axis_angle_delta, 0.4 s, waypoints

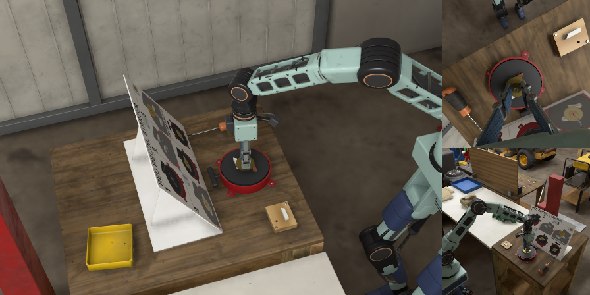R 566 -210 69, 0 1 -100, 18 98 1, 23. Base. Camera 886 922 1434, -14 -65 -75, -97 26 -4

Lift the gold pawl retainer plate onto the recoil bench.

position: 0.0 0.0 0.7; gripper: 0.0
base: 0.0 0.0 0.0
